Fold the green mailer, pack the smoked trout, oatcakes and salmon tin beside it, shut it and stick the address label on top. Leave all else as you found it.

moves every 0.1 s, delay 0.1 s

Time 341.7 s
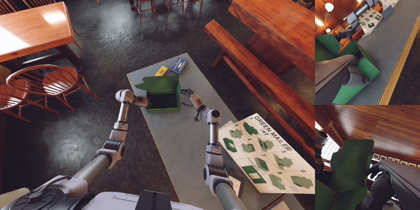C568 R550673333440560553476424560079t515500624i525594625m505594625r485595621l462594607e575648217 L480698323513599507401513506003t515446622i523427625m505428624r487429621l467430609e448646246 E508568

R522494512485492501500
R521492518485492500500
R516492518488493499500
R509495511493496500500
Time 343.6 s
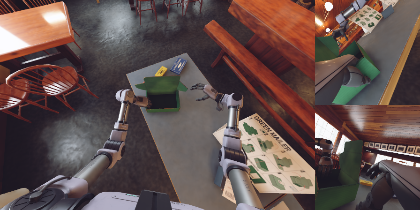C568 R571664335436575520451441564072t515503624i524589625m505590625r485590621l463590608e590635235 L480697324512599506401512506005t515447623i523427625m505428624r487429621l467430609e448646246 E508568

R493484474507485490500t500511500i499489500m500489500r501489500l502489500 L500486499t500500499i500499500m500498500r500498500l500498500
R487489476506486489500t500511500i499489500m500489500r501489500l502490500 L500471500t500500499i500497500m500497500r500497500l499497500
R483493479506486489500t500510500i500495500m500494500r500495500l502491500 L500459501t500506499i501493500m500493500r499494500l499494500
R480498482506486489500t500503500i500495500m500495500r500495500l501496500 L500454501t500519500i501490500m500490501r499491500l499493500
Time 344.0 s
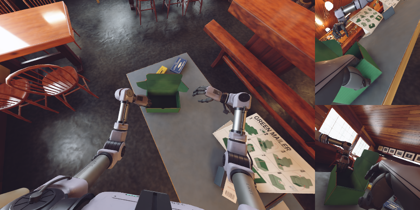C569 R569657324445582516430445544045t515516624i523576625m505577625r487577622l466577609e593636231 L480691323512599506401511505009t515450623i523425625m505426624r487427621l467427609e449646245 E508568

R479503486505486488500t500503500i500497500m500496500r500496500l501497500 L499458499499499500500t500525501i501489500m500488501r499489500l498493501
R476508490505486488500i500498500m500499500 L497474497497494499500t500527502i501489500m500487501r499489500l498489501
R475512495505486488500t501513497i499493498m500497499 L495492496496489498500t500523502i501490501m500488501r499489500
R475517498504486487500t500502500i500499500m500499500 L494501494495486498500t500518501i501491500m500489500r499490500l498493499
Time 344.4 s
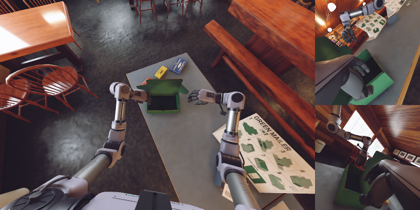C568 R560659317458590513413456523035t515521624i523571625m505571625r487571622l467572610e585640231 L480674323512599505401512501045t515473623i524413625m505413625r486415621l464417610e448646246 E508568

R476521503504486487500t501506499i500496500m500498500 L494502494495485498500m500494500r499494500l499495498
R477526509504487488500t500495501i500503501m500500501 L494502495495485498500i500499500m500498500r500498500l499497499
R478529512503487488500 L495503495495487499500i500501500m500501500r500501500l500498499
R483528511502490490500 L497507496497492499500i500503500m500502500r500502500l500499500
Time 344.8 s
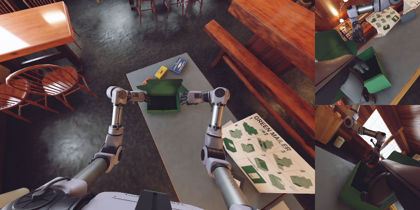C568 R551668319472595512404472502027t515527624i522568625m505570625r487570622l467571610e569641239 L477674320514599501403514479071t514490624i525404625m505403625r485406621l463411609e444648240 E508568

R490525509502494493500 L499511499i500503500m500503500r500503500l500501500
R496526504501497496500 L500514499i500503500m500503500r500503500l500502501
R499528501 L500514500m500503500r500503500
R500528500 L500514500i500503500m500503500r500503500l501503500
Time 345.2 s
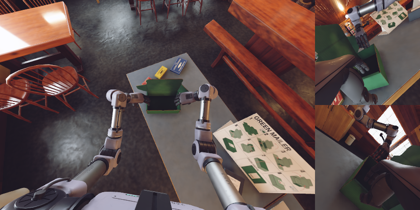C568 R546680322481598512402482491032t515524624i523571625m505570626r487570622l467571610e560638245 L476679319515599499405514472069t514490624i525408625m505406625r485409621l463411609e443649237 E508568

R500526500 L500513500i500503500m500503500r500503500l500501500
R500516500 L499511499499500501500i500503500m500503500r500503501l500502500
L499510498i500503500m500503500r500504502l500501500
Li500503500m500503500r501505502
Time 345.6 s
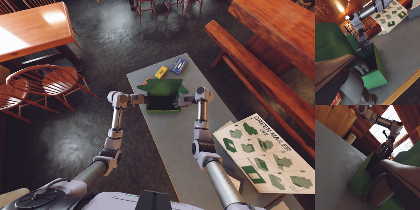C568 R546691322481598512402483491032t515523624i523571625m505570626r487570622l467571610e560638245 L477682320516599501405516472066t514490624i524411625m505409625r485410620l464413609e443649236 E508568

L499505498i500503500m500503500l500501500
L499492498i500503500r501506503
R500500499 L498478498497499501500m500503500
L495479502498495496500m500501500
